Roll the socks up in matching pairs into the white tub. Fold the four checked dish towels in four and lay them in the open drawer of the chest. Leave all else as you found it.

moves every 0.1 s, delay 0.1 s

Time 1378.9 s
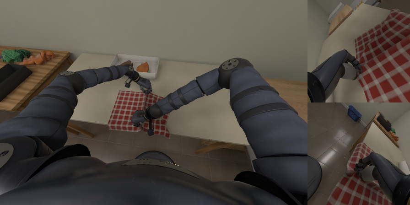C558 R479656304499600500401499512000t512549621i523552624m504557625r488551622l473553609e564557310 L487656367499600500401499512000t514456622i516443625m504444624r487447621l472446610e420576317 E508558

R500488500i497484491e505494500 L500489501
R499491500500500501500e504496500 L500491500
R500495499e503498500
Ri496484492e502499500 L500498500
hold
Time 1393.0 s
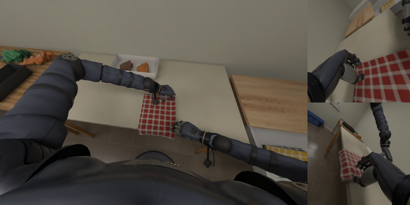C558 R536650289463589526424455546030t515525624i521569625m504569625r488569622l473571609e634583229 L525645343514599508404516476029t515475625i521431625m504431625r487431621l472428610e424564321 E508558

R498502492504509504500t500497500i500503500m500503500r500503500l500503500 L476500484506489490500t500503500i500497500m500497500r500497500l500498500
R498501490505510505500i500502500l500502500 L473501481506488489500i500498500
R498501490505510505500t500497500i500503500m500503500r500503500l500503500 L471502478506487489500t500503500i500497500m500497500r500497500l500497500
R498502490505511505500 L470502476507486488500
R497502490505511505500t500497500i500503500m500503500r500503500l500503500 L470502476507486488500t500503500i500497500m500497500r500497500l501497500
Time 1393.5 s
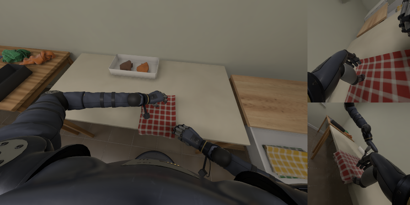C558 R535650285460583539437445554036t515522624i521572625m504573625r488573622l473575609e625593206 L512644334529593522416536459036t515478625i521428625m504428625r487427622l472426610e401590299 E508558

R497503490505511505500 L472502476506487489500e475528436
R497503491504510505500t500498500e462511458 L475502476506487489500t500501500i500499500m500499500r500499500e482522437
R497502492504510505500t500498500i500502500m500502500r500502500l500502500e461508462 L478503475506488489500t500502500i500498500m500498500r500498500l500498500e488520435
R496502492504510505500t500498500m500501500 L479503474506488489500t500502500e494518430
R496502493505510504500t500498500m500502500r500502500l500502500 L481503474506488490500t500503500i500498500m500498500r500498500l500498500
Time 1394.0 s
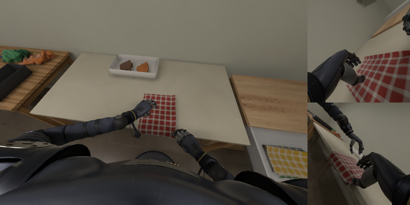C558 R533650281462575555456433560043t515518624i521576625m504576625r488576622l473578609e602600179 L497644320541581542440559445042t515481625i521424626m504424625r487424622l473422610e388606256 E508558

R496502494506509504500i500501500m500501500 L484503475507489491500
R497503494506509504500 L486504475507490493500e514509429
R496504494506509503500 L486508473507491495500e507499450
R495505494507509502500 L487509471507492496500e498492474
R493506494508510502500 L487509468508492495500
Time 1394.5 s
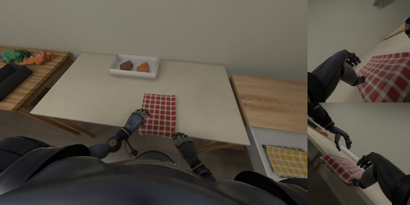C558 R532651278467566567470425559046t515517624i521577625m504577625r488578622l473580609e585601169 L489645309542570558458572444046t515484625i521423626m504423625r487422622l473421610e391609229 E508558

R492507495508510503500 L486510465509491494500
R492509494508510503500 L487512464509491494500
R493510495509510503500e468506501 L489513467509492495500
R494510496509510503500e477508505 L491514474509492495500
R495510498508510503500e484510507 L494515481508492495500
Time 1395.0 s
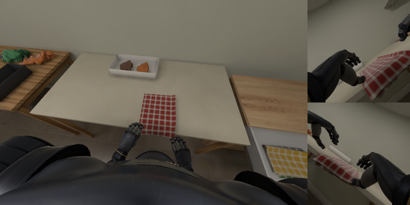C558 R528655275478553582484415551046t515517624i521577625m504577625r488578622l473580609e564603165 L482650291538555574474584452046t515484625i521423626m504423625r487422622l473421610e390605221 E508558

R496510499507508503500t500498500i500502500m500502500r500502500l500502500e490512510 L496515488508493496500t500502500i500498500m500498500r500498500l500498500
R498510500509506502500e497514514 L497514494509495496500
R500510500510504502500t500496500i500504500m500504500r500504500l500504500e502517517 L498514499510497496500t500504500i500496500m500496500r500496500l500496500
R500511502511503502500e505519520 L498515500510498496500
R501512503510502501500t500495500i500504500m500504500r500504500l500504500e507520524 L499515501510498496500t500504500i500496500m500496500r500496500l500496499
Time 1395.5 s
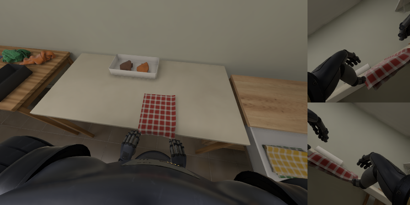C558 R527660275488537592495407537050t515515624i521579625m504580625r488580622l473582609e560610172 L479657285534537586487593465050t515486625i521421626m504421626r487420622l473418610e399612219 E508558

R501512504510502501500e507519526 L499516501510499497500
R501512505510502501500t500496500i500504500m500504500r500504500l500503500e503519526 L499516501509499497500t500504500i500496500m500496500r500496500l500497500
R501512506510501501500l500502500 L499516500508499497500l500499501
R501512506509501501500t500496500i500504500m500504500r500504500 L500516500508499497500t500504500i500496500m500496500r500496500l500499501
R501513506509502501500l500502500 L500517501509499497500l500498500
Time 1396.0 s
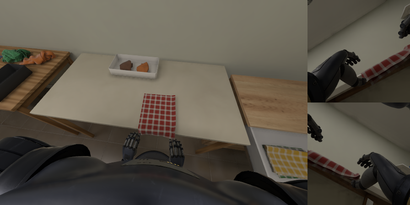C558 R528665277491518598498402518061t514509624i521585625m504585625r487585622l472587609e561620185 L478664285534519592494598482061t515491625i521415626m504415625r487415622l472413609e410620223 E508558

R501511505507502501500 L500513501507499497500l500497499
R501505503 L500506501
hold
hold
hold
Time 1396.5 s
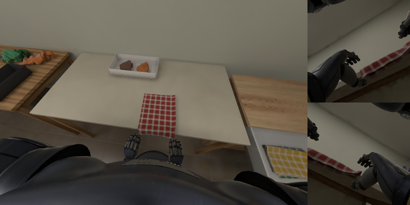C558 R528669279493508599500400508066t514506624i521587625m504588625r487588622l472589609e558625194 L478669286533508594498600492066t514494625i521413626m504413625r487412622l473413610e418625226 E508558

hold
R502500502500499500500t501499500i500501500m500501500r500501500l500501500 L504503502t501503500i500497500m500497500r500497500l499495498
R504499503t501498500i500502500m500502500r500502500l500502499 L507505503500501500500t501505500i500495500m500495500r500495500l499493498
R504498504 L508505504t500507500i500493500m500493500r500493500
R504498505500499499500t500498500i500502500m500502500r500502500l500503499 L508505505500501501500t500504500i500496500m500496500r500496500l499494498
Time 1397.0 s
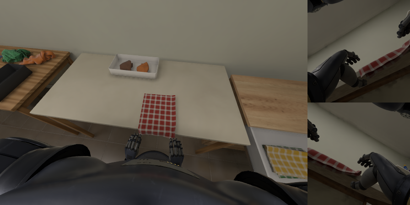C558 R529669280492508599499400508068t515506624i521588625m504588625r487589622l473589609e559625194 L480670286534509594498600492071t515496625i521410626m504410625r487410622l473411609e420626227 E508558

R503499507t500498500 L508504507t500506500i500495500m500495500r500495500l500493497
R503499508500499500500 L508502509m500496500
R502500510 L507501511
R501500513 L507500512
R500500515 L506500513
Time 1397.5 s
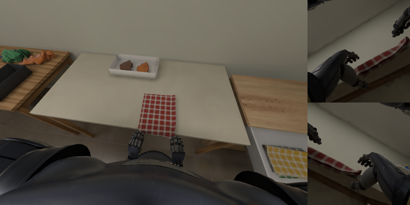C558 R530668284490508599499400508072t515503624i521590625m504590625r487591622l473592608e560626197 L484672291534509593497600492086t515504625i521403626m504403626r487403622l473403606e424628231 E508558

R499500514 L505500514
R498500514 L504500513
R497500514 L504500512e501501513
R497500512 L503500511e499501514
R498500510 L501500509e499501511
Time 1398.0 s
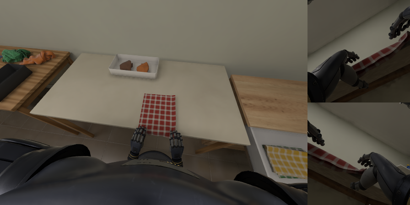C558 R530668292490508599499400508072t515503624i521590625m504590625r487591622l473592608e559628201 L487672298534509593497600492086t515504625i521403626m504403626r487403622l473403606e425629237 E508558

R499500506 L501500505e500500506
Le500500502
R500500500
hold
Rt500501500i500499500m500499500l500499500 Lt500498500i500502500m500502500r500501500l500501500
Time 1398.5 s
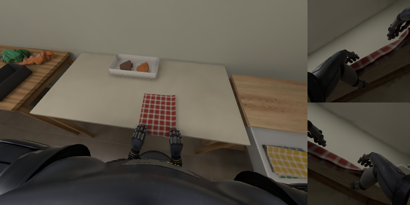C558 R529668294490508599499400508072t515503624i521590625m504590625r487591622l473592608e559628202 L487672300534509593497600492086t515504625i521403626m504403626r487403622l473403606e425629238 E508558

R500499500 L499498500500501500500t500493501i499504501
Rr500499500 L499496500t500498500i500502500m500503500r500503500l500502501
R500499499t500501500l500499501 L500495500t500495501i500502500
R500499499t500501500i500499500r500498500 L500495500t500484501i500508501m500504500r500504500l499500500
R500498499t500506500i500497500m500498500 L500496500t500499500i500503500
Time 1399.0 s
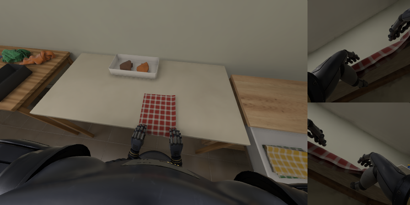C558 R529668294490508599499400508070t515504624i521589625m504589625r487590622l473591609e559628202 L487670300535509593497600492074t515496626i521408626m504406626r487406622l473406607e423628238 E508558

Rt500502500i500498500r500498500 L500496500t500503499m500505500r500504500l500503501
Rt500507500i500497500 L500497499t500506498i500499499r500503500l500502501
R500499500t499500500i500499500r500498500l500499500 L500497499i500501499m500504500r500504500l500503501
Rt500499500m500499500 L500497499t500498500i500502500
R500499499t500498500i500499500m500498500r500498500l500498500 L499497500t500496500i500504500m500503500r500503500l500503501
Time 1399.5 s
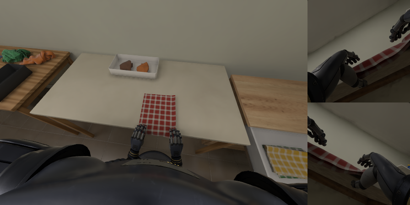C558 R529667294490509599499400508063t515509624i521586625m504588625r487587622l473589609e559628201 L487668300535509593497600492071t515497624i521411625m504412626r487411622l473409609e422628237 E508558

R500499499r500499500 L499498499t500489500i500505500m500503499r500505500l500505500
R500499499m501500500r500499500 L499498498501500500500t500498500i500502500m500502500r500502500l500502500
R500498500t500505500i500497500m500499500r500499500 L500498497t500495500i500502500m500503500r500506500l500505500
Rt500502500i500499500m500498500r500498500l499499500 L500498497t500492500i500505500m500505500r500506500l500505500
R500499499t500506500i500497500 L499498496t500498500i500501500m500501500r500504500l500504500
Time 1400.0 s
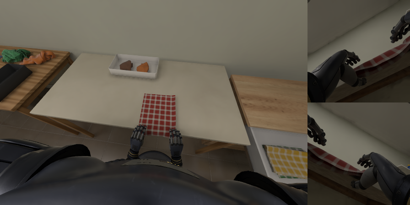C558 R529667294490508599499400508060t515510624i521584625m504586625r488586622l473588609e559628200 L487667299535508593497600492060t515490625i521415626m504416625r487417622l473415609e421628237 E508558

Rt499500500i500499500m500498500l500498500 L499498496t500493500i500504500m500502500r500503500l500503500
R500499499t500499500r500499500l500499500 L499498496t500504500i500499500m500499500r500497500l500496500
R500499499t500499500m500498500r500499500l500499500 L499499496
R501499498m500499500 L499499496i500499500l500497500
R501499497i500499500r500499500l500499500 L499499496t500501500i500501500m500501500r500499500
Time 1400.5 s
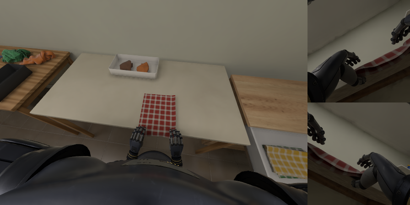C558 R529666293490508599499400508057t515511624i521583625m504583625r488584622l473585609e559627200 L486666297535508593497600492056t515488625i521417626m504417625r487417622l473415609e419627236 E508558

R500500496m500499500r500499500 L499499496i500501500l500501500
R500500495t500501500m500499500r500498500l500499500 L499500496i500500499m500501500r500503500l500503500
R500499495t500505500i500497500r500499500 L498500496t500494500i500502500m500501500r500506500l500506500
R500499496t500503500i500497500m500497500r500497500l500496500 L498499497t500496500i500504500m500504500r500504500l500503500
R500498497t500507500i500496500r500496500 L499498498t500495499i500503500m500502500r500504500l500504500
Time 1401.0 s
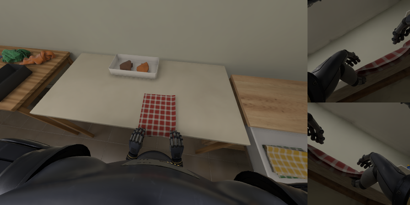C558 R529666291490509599499400509053t515513624i521580625m504582625r488582622l473584609e560627198 L485666295535508593497600492053t515486625i521419625m504418625r487421622l473419609e418627235 E508558

R500498498t501518497i500490499m500494499r500493500l500494500 L499498498t501486497i500509499m500505499r500504500l500504500
R501497498t500504500i500495500m500495500r500495500 L499497498t500497500i500505500m500505500r500503500l500503500
R501496498i500494500m500492500r500492500l500493500 L500496498t500492499i500505500m500503500r500504500l500504500
R500495497t499498500i500497500m500490500r500495500 L500496498t499502501m500502500r500503500
R500496497i500496500m500495500r500495500l500495500 L499497498t499498500i500504500m500505500r500505500l500505500
